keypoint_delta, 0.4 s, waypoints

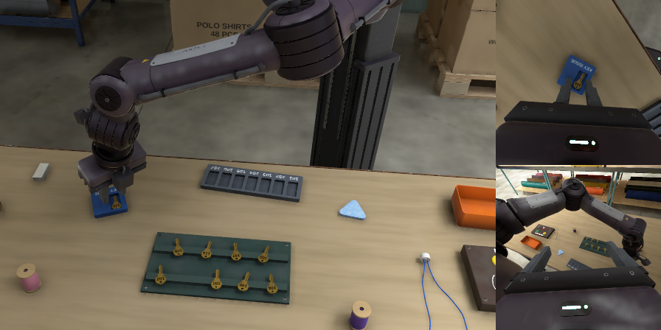R -36 283 880, 33 48 -82, -93 1 -37, 110. L -249 681 701, -20 95 24, 76 0 65, 26. Camera 721, 1 65 76, 100 -2 0

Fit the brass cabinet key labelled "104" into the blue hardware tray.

R501500500499500500499500500 L508421490525500523474500478
